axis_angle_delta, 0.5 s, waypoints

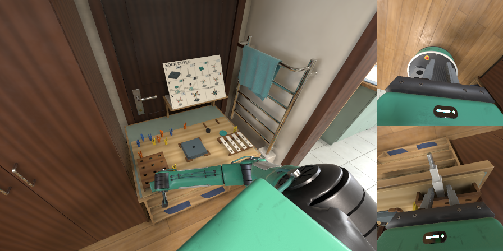R 563 -211 829, 43 -11 -90, 26 97 1, 34. L 5 402 704, 0 0 -100, 100 3 0, 30. Base. Head -38 42. Camera 118 -52 1658, 59 -46 -66, -61 -79 0

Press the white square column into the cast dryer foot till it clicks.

right position: -7.3 1.8 -0.1; rotation: 0.16 -0.99 0.00 0.6
left position: 0.0 0.0 0.0
base: 0.0 0.0 0.0
head: 0.1 0.1
